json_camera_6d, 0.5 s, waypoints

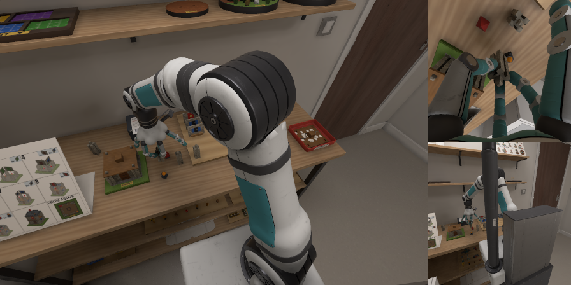R -212 31 749, 1 65 76, 3 76 -65, 23, tips 0 -19 146, 94 -31 143, 11 16 147, -11 16 146, -91 -30 144. Base. Head -18 49. Camera 717, 0 -65 -76
{"arm": {"position": [-0.212, 0.031, 0.749], "rotation": [1.000, -0.026, 0.014, 0.029, 0.761, -0.649], "gripper": 0.023, "thumb": [0.000, -0.019, 0.146], "index": [0.094, -0.031, 0.143], "middle": [0.011, 0.016, 0.147], "ring": [-0.011, 0.016, 0.146], "little": [-0.091, -0.030, 0.144]}, "base": [0.000, 0.000, 0.000], "head": [-0.309, 0.862]}

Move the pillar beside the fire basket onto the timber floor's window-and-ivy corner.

{"arm": {"position": [-0.323, -0.023, 0.748], "rotation": [0.948, -0.240, 0.208, 0.318, 0.720, -0.617], "gripper": 0.008, "thumb": [0.000, -0.009, 0.141], "index": [0.090, -0.030, 0.145], "middle": [0.006, 0.008, 0.142], "ring": [-0.008, 0.008, 0.142], "little": [-0.089, -0.029, 0.145]}, "base": [0.000, 0.000, 0.000], "head": [-0.306, 0.861]}
